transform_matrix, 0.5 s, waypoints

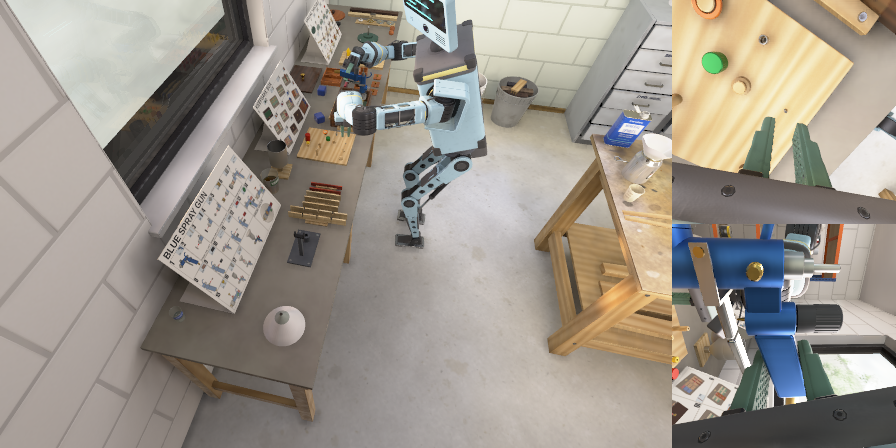R 492 -47 1097, 8 99 6, -25 -3 97, 28. L 467 128 876, 0 0 -100, -96 -27 -1, 20. Base. Camera 255 1608 2079, 10 -60 -79, -98 -18 1
right matrix: -0.965 -0.247 0.083 0.492 0.094 -0.033 0.995 -0.047 -0.243 0.968 0.056 1.097; gripper: 0.028
left matrix: 0.272 -0.962 0.004 0.467 -0.962 -0.272 0.005 0.128 -0.003 -0.005 -1.000 0.876; gripper: 0.020
base: 0.000 0.000 0.000

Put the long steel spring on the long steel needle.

right matrix: -0.967 -0.240 0.083 0.491 0.095 -0.036 0.995 -0.047 -0.236 0.970 0.057 1.098; gripper: 0.000
left matrix: 0.273 -0.962 0.007 0.468 -0.962 -0.273 0.004 0.126 -0.002 -0.008 -1.000 0.870
